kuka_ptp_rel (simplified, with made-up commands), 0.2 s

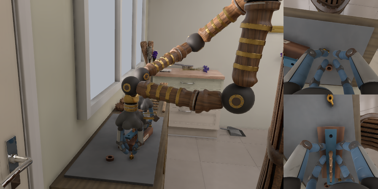R joints 23 52 -105 76 53 -71 -72, 612 -15 77, 1 -3 -100, -75 66 -3, 46, tips 0 -33 178, 33 1 178, 2 32 177, -33 -1 177. L joints -18 -1 19 96 0 -96 -21, 533 244 73, -1 0 -100, -94 35 1, 28, tips 0 23 179, 23 0 178, 0 -24 179, -24 0 179. Torso joints 697. Base. Camera 67 1138 568, 41 -88 -24, -90 -43 3

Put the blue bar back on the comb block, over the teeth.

R: PTP_REL {A1 -0.45, A2 -0.49, A3 0.06, A4 -1.22, A5 -0.17, A6 0.70, A7 -0.43}
R: GRIP(30.7)
L: GRIP(28.1)
